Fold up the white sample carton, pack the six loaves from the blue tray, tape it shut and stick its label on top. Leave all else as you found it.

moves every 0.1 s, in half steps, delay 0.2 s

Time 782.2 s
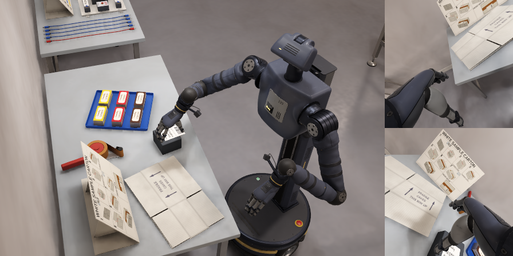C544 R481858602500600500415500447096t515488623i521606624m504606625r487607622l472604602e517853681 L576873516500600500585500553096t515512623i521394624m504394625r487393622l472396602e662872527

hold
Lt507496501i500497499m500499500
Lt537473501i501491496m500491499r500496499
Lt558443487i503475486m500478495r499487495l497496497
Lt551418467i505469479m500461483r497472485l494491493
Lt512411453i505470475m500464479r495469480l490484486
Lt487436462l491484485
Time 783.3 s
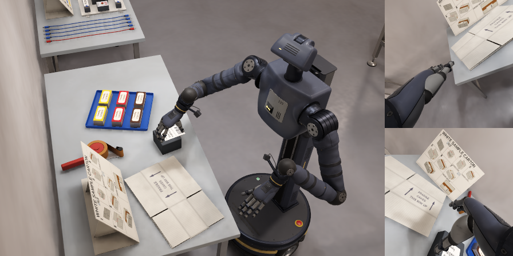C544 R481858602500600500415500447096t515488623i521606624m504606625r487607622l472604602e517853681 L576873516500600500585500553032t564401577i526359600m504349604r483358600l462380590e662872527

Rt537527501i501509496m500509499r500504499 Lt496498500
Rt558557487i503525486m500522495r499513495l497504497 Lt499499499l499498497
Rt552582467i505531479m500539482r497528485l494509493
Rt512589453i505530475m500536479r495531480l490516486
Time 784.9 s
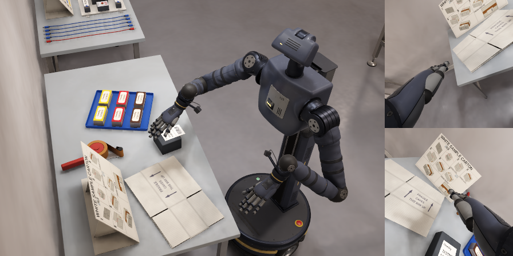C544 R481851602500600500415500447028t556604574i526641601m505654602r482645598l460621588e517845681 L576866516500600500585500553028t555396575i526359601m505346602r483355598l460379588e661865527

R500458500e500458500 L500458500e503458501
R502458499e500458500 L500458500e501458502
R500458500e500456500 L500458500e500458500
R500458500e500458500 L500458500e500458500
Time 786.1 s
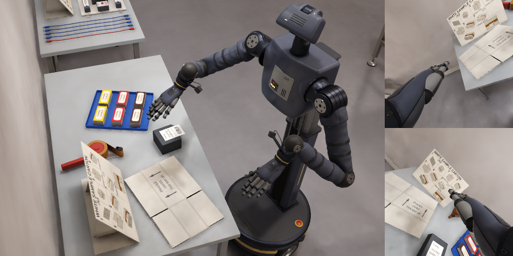C544 R481823602500600500415500447028t556604574i526641601m505654602r482645598l460621588e516818680 L576838516500600500585500553028t555396575i526359601m505346602r483355598l460379588e661837526

R500480500e506472504 L500480500e509468508
L501490502
L501498502
R500500500
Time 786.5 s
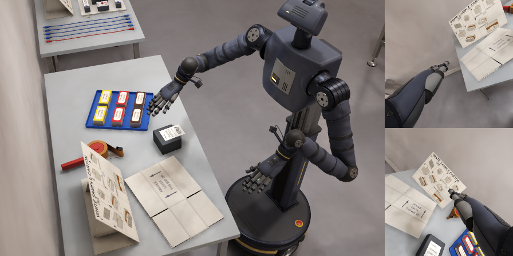C544 R481815602500600500415500447028t556604574i526641601m505654602r482645598l460621588e517810681 L576831516500600500585500553028t555396575i526359601m505346602r483355598l460379587e662829527

hold
hold
B502500499
B511500494
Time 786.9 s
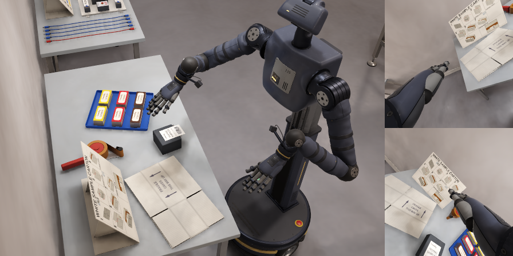C544 R481815602500600500415500447028t556604574i526641601m505654602r482645598l460621588e517810681 L576830516500600500585500553028t555396575i526359601m505346602r483355598l460379587e662829527

B526500485
B537499478
B539499477
B531500483
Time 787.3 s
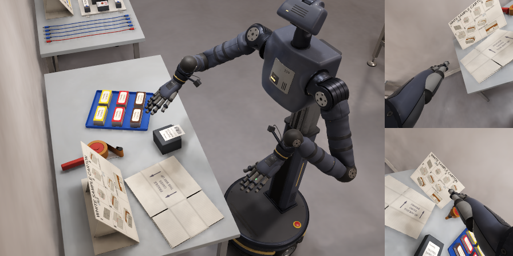C544 R478814602499600500414499449028t556604574i526641601m505654602r482645598l460621588e514810680 L571830515499600500586501551028t555396575i526359601m505346602r483355598l460379587e656829524

B516500493
hold
hold
hold
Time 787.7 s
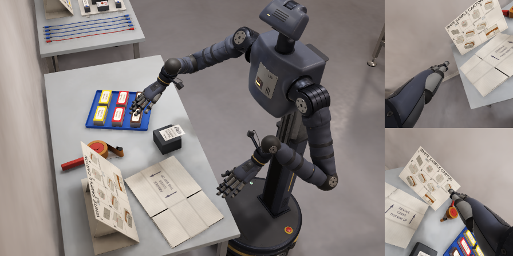C544 R462817602501600500412501453028t556604574i526641601m505654602r482645598l460621588e506810679 L551831510501600500588499547028t555396575i526359601m505346602r483355598l460379587e640829516

hold
hold
hold
hold
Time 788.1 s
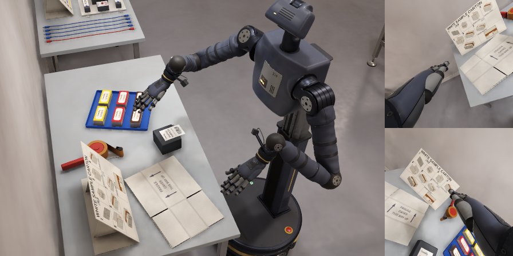C544 R466814603499600500412499453028t556604574i526641601m505654602r482645598l460621588e506810680 L555830511499600500588501547028t555396575i526359601m505346602r483355598l460379587e640829516

hold
hold
hold
R498504494500504494500 L494504502501500497500
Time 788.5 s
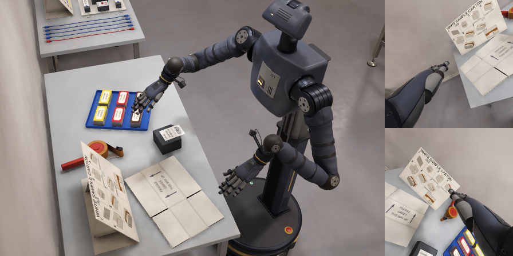C544 R464815603500600500412500453028t556604574i526641601m505654602r482645598l460621588e506810679 L553830511500600500588500547028t555396575i526359601m505346602r483355598l460379587e640829516

R503504490502512487500 L493506511502500495500
R511508488501520478500 L494512525505498490500
R514516485501526472500 L493520536506496487500
R513528483499532466500e490498470 L491530547507498485500
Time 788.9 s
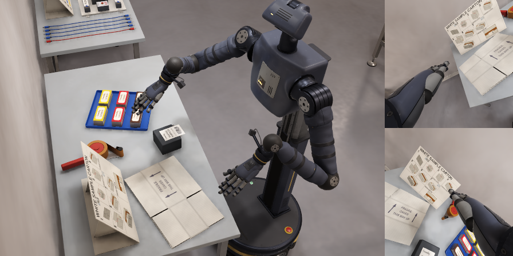C544 R465816602505600500410504456028t556604574i526641601m505654602r482645598l460621588e505810677 L553831512502600501588498547028t555396575i526359601m505346602r483355598l460379587e639829516

R511538482496534463500e487488486 L485538556509498484500
R508546487493534462500e490488501 L485544562509498484500
R505550490492534463500e494490506 L487548568509496484500
R503554490490534465500e498492513 L490550569509496484500
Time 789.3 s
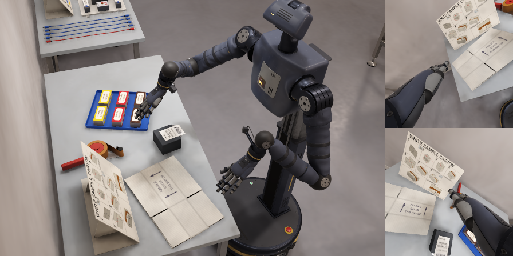C544 R469821598528596496406526477028t556604574i526641601m505654602r482645598l460621588e503810671 L552837521512599506586486548028t555396575i526359601m505346602r483355598l460379587e631832519

R504556492488534466500e508504510 L492552568509498484500
R501560496487534467500e519522506 L493554566510498486500
R497560497483534468500 L493552566510496486500
R494558500481534468500 L495548565509498484500
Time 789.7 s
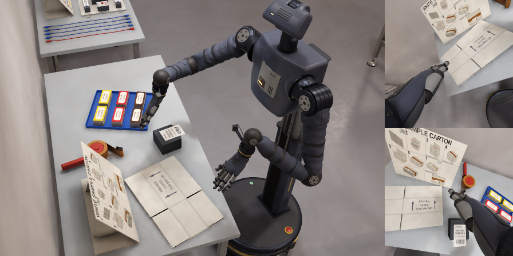C544 R471832595549585480413550497028t556604574i526641601m505654602r482645598l460621588e503809673 L550848536524596513583473549028t555396575i526359601m505346602r483355598l460379587e626836527

R493556504479534469500 L497542565509498484500
R492550509477536470500 L498532562509496484500
R493540511476536472500 L499522559510496486500e477506525
R492534513475534475500 L500520555510498486500e477500506
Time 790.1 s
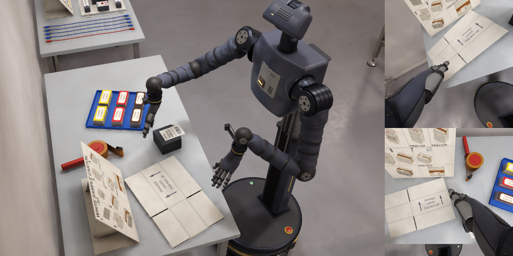C544 R470843594559569459426567508028t556604574i526641601m505654602r482645598l460621588e509816674 L549857549533592520579461548028t555396575i526359601m505346602r483355598l460379587e622839536

R490536514473534476500 L502524548512498485500e477498495
R491546516472532480500 L501538540512498485500e485498494
R491556516475530481500 L500550530508498487500e490498491
R494552513481522487500 L501548521505498490500e494496483
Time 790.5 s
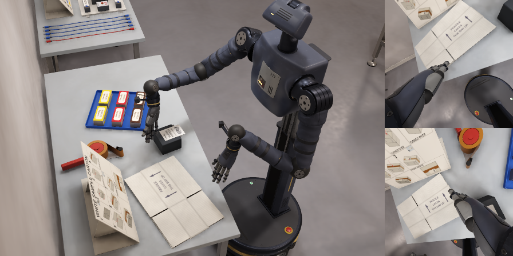C544 R468851596556544430447584510028t556604574i526641601m505654602r482645598l460621588e517822677 L549863563544585528572448546028t555396575i526359601m505346602r483355598l460379587e617840539

R496540508487514492500 L499538511504498494500e500496487
R499522503494508496500 L499520503
L500508500
R500500500
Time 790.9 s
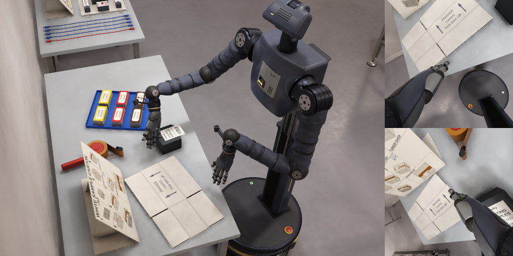C544 R466861598547527416457590505028t556604574i526641601m505654602r482645598l460621588e525827678 L550872568550580533567440545028t555396575i526359601m505346602r483355598l460379587e615839536

hold
hold
R501514497 L494512496
R502528493 L487528492
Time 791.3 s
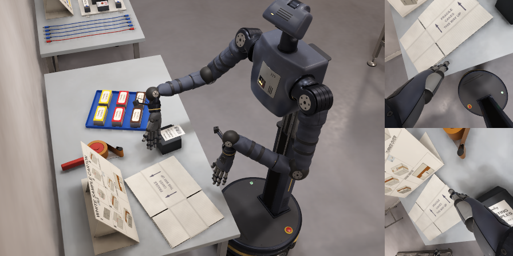C544 R466862598546526415458590505028t556604574i526641601m505654602r482645598l460621588e525827678 L549873568550580533567440544028t555396575i526359601m505346602r483355598l460379587e616839536

R504542488 L480542490
R504550488 L475550488
R504554488 L475552488
R504550488 L477548489
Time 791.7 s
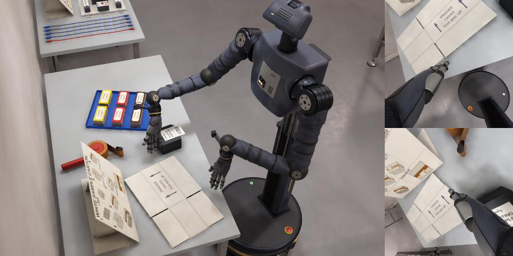C544 R466869596546526415458590505028t556604574i526641601m505654602r482645598l460621588e526828676 L546880566550580533567440544028t555396575i526359601m505346602r483355598l460379587e615839536

R504538488 L482536491
R507528489l500502497 L489524493
R509522490 L494518496
R510518492500502500500 L497516497
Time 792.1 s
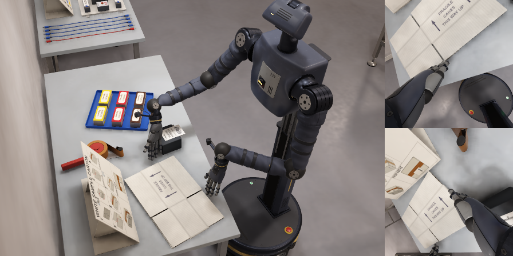C544 R467878594546526415457590505028t556604574i526641601m505654602r482645598l461621588e526829672 L542889564550580533567440544028t555396575i526359601m505346602r483355598l460379587e612839537

R510514492l498502496 L499518498
R510512492l497502496 L501524497
R511510490l497502495 L501526496
R511510488l497502495 L502528495m502497496
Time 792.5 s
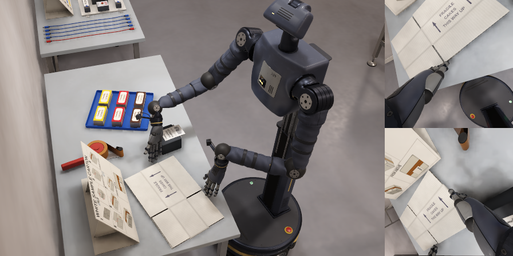C544 R468880593546528416456590505028t556604574i526641601m505654602r482645598l462622587e526830670 L541891564547582532568443546027t555396575i526359601m503349604r483355598l460379587e612839537

R514510485l496501496 L502528495m502496495
R515510482l496501496 Lm503495494
R514510480l496501495 L504524492m503494494
R511508483l496502494 Lm504494493
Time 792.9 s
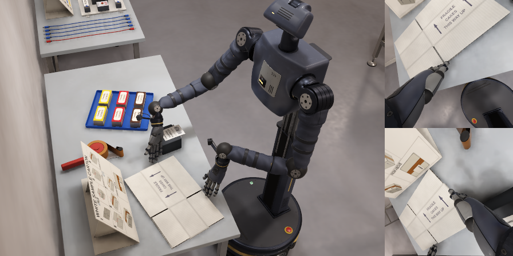C544 R469880592547528416455589505028t556604574i526641601m505654602r482645598l461623585e527830669 L540892564544585530570447548026t555396575i526359601m502350605r483355598l460379587e613839537

R509508489 Lm504495494
Rl498499498
Rm499499501l499500499 Lm502500501
Rm499498502l499500500 Lm502501502
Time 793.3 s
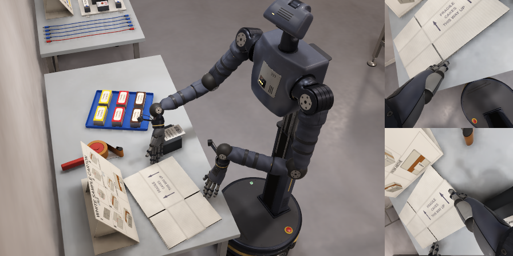C544 R470881589546528416456589505029t556604574i526641601m505655600r482645598l458625580e528831669 L541892564544585530570447547030t555396575i526359601m504344598r483355598l460379587e614839537

Rl499501501 Lm502502503
R505508496m499497503l500500502
R506506494l500499503 Lm502503504l500498497
R508506493m498497503l500498503 Lm502503504
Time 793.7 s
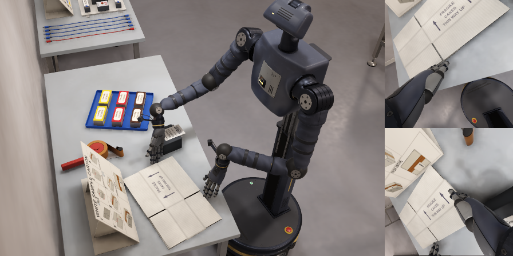C544 R470880589546528416455589505029t556604574i526641601m505655600r482645598l458626580e528831669 L541892564544584530570446547030t555396575i526359601m505343598r483355598l460379587e614839537

Rl500498503 Lm502504504
Rm498497504 Lm502504504
Rl500498502 Lm502504505
R508506493l499498502 Lm502504505
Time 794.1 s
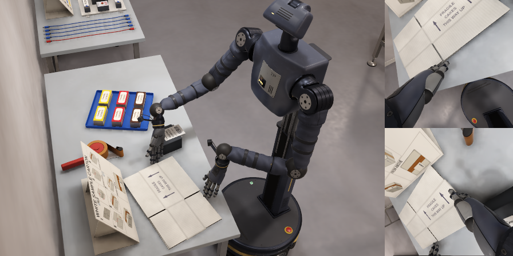C544 R470881589546528416455589505028t556604574i526641600m505654600r482645598l460624582e528831669 L540892564544585530570447547030t555396575i526359601m504344599r483355598l460379588e614839537

R509506490m498496505l499498502
R511506488l499499502
Rl499499502 Lm502505506
Rm499495506l499499502 Lm503506506
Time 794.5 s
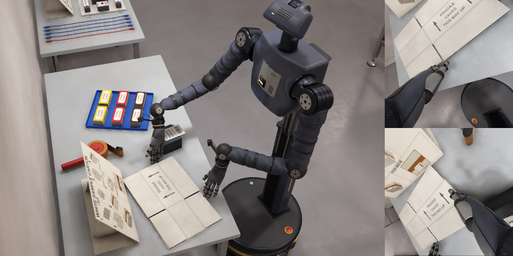C544 R470881589546528416455589505029t556604574i526641600m504655600r482645598l460623584e528831669 L540892564544585530570447547029t555396575i526359600m504344599r483355598l461379588e614839537

Lm503506507
Rm499494506 Lm503507507
hold
R508502493496502493500l499499501 Lm502507508
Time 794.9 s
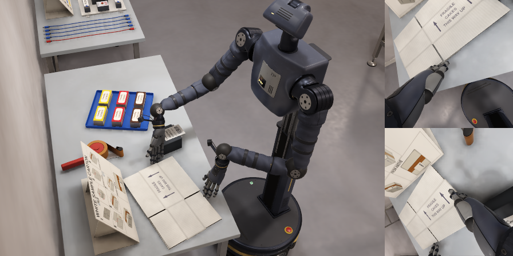C544 R470881589546528416455589506029t556604574i526641600m504655600r482645598l460623585e528831669 L540892563544585530570447548029t555396575i526359600m504345599r483355598l461379588e614839537

R508496493m499493507 Lm502507507
R509488495494502494500 Lm502507508
R507480496493500492500m500493508
R505472496493500492500m500493508l499500500 Lm502507508
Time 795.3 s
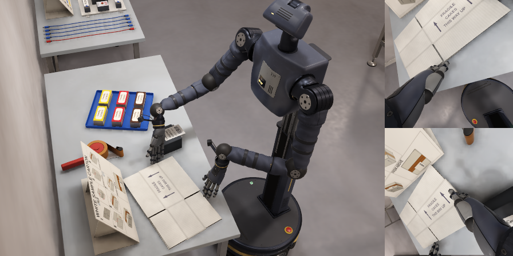C544 R470880589546527415456589505030t556604574i526641600m504656598r482645597l460622586e528831669 L540892563544585530570447548029t555396575i526359600m504346600r483355598l460379588e614839537

R502466495493498492500l499501499 L508520499511502483500m502508508
R501462496491498492500m500498503l500501499 Lm502508509
R497456497489496493500m501502498l501501499 Lm502509510
R501452497487496492500m501503497 Lm501509510
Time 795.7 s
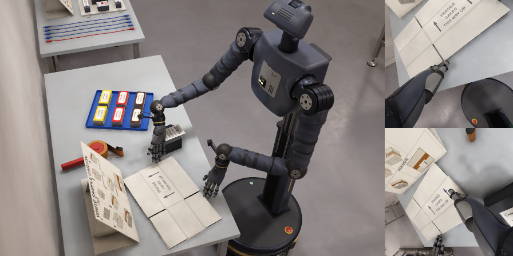C544 R472873588548522415459591500026t556604574i526641600m504650605r483645597l459622586e528831670 L540892563544585530570447547029t555396575i526359600m505345600r483355598l460379587e613839537

R502448495487494494500 Lm501509510
R506446487485494494500 Lm501510510
R508444480484494495500
R516448471484494497500
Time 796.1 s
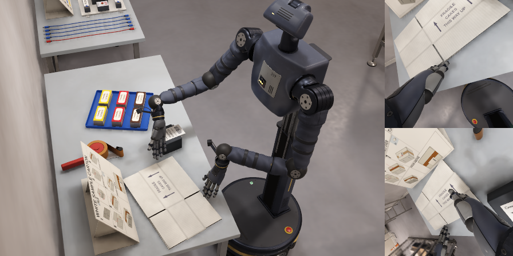C544 R473862588551512415463593491028t556604574i526641600m505653602r483645597l460623585e528830671 L540892563544585530570447547029t555396575i526359600m505345601r483355598l460379587e613839537

R519452464487494500500 Lm501510510
R527460455491498505500 Lm501510510
R531468447494500508500 Lm501510511
R533476442497502510500
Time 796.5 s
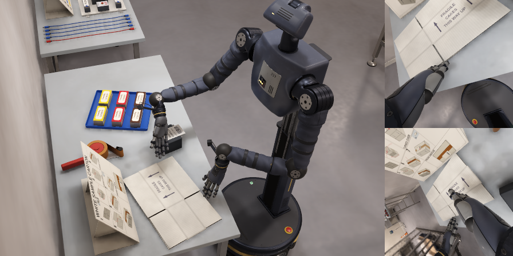C544 R477850582555503416464591480028t556604574i526641600m505653602r483645597l460623585e528831670 L540892563544585530570447547029t555396575i526359600m505346601r483355598l460379587e613839537

R534482440497502510500
R534488438497502510500 Lm501509510
R534492438498502511500 Lm501509509
R528494446499504509500 Lm501510510
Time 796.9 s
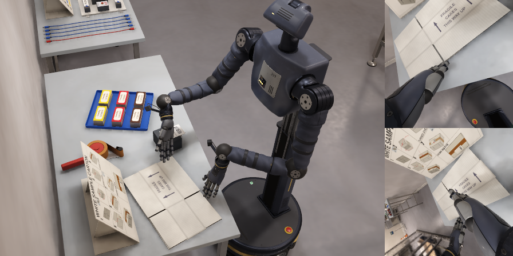C544 R485845570553505415457588478028t556604574i526641600m505653602r483645597l460623585e532833667 L540892563544585530570447547029t555396575i526359600m505346601r483355598l460378587e613839537

R522496459500502506500 Lm501511511
R511500475 Lm501509509
R499502490501500502500 Lm501510509
R495502498
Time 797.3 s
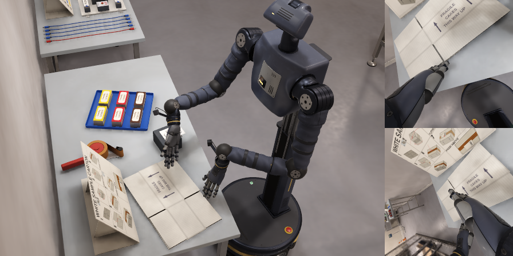C544 R491843561552507415452585478028t556604574i526641600m505653602r483645597l460623585e536835662 L540892563544585530570447547029t555396575i526359600m505346601r483355598l460378587e613839537

Lm501511511
Lm501512511
hold
Lm501512512
L509520501m501511511
R495504498 Lm501510511
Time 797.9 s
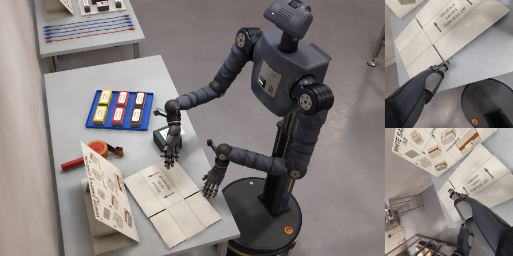C544 R492843560552508415451584478028t556604574i526641600m505653602r483645597l460623585e536835662 L540892563544585530570447547029t555396575i526359600m504346601r483355598l460378587e613839537

R492506496 Lm501512512
hold
hold
hold
R494498502 L511518502
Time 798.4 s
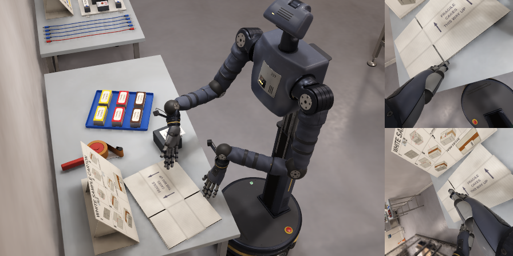C544 R491844560552508415451584478028t556604574i526641600m505653602r483645597l460623585e535835661 L540892563544585530570447547029t555396575i526359600m505346601r483355598l460378587e613839537

R490494508
R484488516 L512514504m500512512
R479484524 L515512507
R472486535504502499500 L518508509
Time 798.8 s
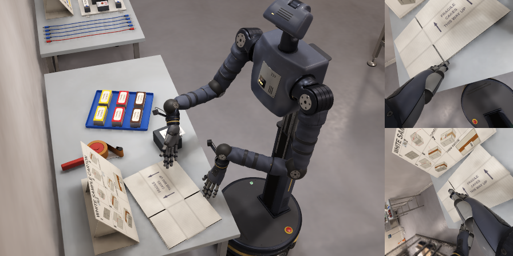C544 R490843561552508415451584478028t556604574i526641600m505653602r483645597l460623585e535835662 L540892563544585530570447547029t555396575i526359600m505346601r483355598l460378587e613839537

R467490547508504497500 L518502509m500514514l500498497
R459498560513504495500 L515496507m500509509
R452504571517504494500 L506484504m500494494
R446510578519506494500 L503484503m500490490
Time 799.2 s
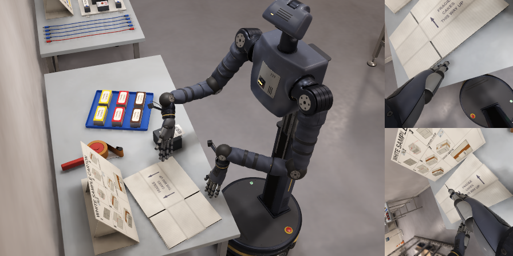C544 R484840569550510414452586482028t556604574i526641600m505653602r483645597l460623585e532834666 L542892564548581532568442545023t555396575i526359600m505357613r483355598l461378587e614840537

R444514578521508495500 L503484503
R449522572520506495500 L506482504m500495495
R456532564517504494500 L508478506
R468550549511502496500 L513474506
